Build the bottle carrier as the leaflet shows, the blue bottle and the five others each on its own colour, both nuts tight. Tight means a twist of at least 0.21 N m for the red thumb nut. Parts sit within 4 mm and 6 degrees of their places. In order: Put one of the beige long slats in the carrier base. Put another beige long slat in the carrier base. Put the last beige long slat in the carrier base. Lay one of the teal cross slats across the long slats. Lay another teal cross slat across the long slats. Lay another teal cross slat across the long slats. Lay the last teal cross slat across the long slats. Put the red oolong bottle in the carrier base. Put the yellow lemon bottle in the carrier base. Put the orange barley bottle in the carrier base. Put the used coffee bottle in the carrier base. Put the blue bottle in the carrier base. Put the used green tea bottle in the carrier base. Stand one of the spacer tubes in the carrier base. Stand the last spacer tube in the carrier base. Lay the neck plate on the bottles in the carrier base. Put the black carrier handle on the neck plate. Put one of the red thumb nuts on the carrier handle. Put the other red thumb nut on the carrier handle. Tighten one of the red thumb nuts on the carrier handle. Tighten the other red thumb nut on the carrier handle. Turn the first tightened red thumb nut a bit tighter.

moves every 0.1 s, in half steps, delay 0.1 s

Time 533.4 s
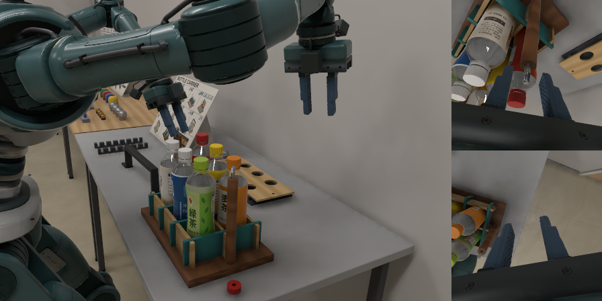C519 R548542430515598509583492445026e504503360 L474565487537590476554500584036e412492558

R493536627516526501500e527498579 L520426558498480502464
R493534629518526499500 L534454592496470503500
R495534629518526499500 L542478617496462503500
R497534628518526497500 L546498630497458505500
R497534628518526497500 L546508632497456505500e478518512
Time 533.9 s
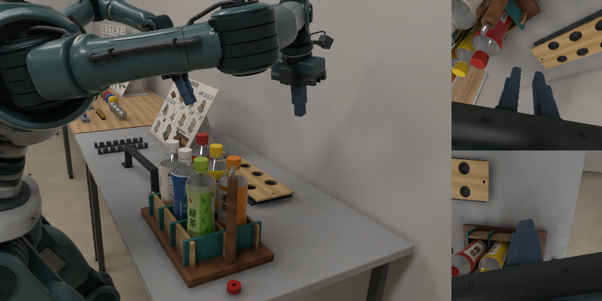C519 R546551463519596520568502426000e510505382 L483554511541590484529504596008e400492563

R497536626517526495500 L546512632496456503500e485514509
R496536624515526495500 L546510630496456501500e495516507
R497536614515524493500 L546512632496456501500e505512503
R498538600513522494500 L546512632496456501500
R499534569509514494500 L546512630496456501500
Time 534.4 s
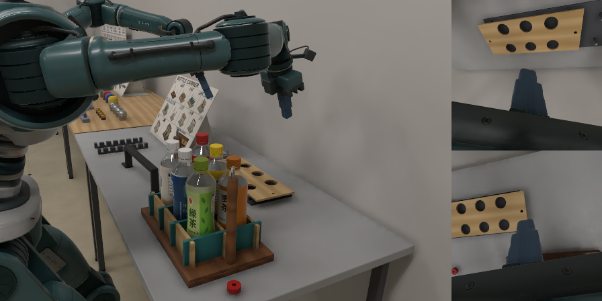C519 R545561494527592527550510414000e509509407 L496557545543590497489509599000e400496564

R501528540506508497500 L546512628496458501500
R503516516504504497500 L542514619496460499500
L538518603498464498500
L527522575500474498500
L518522546500484500500
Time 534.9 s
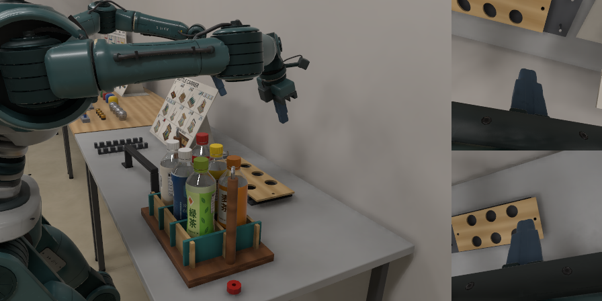C519 R545565499530591528546512412000e508512411 L506561574542591507458513590000e408501563

L510514521
L503506506
hold
hold
hold
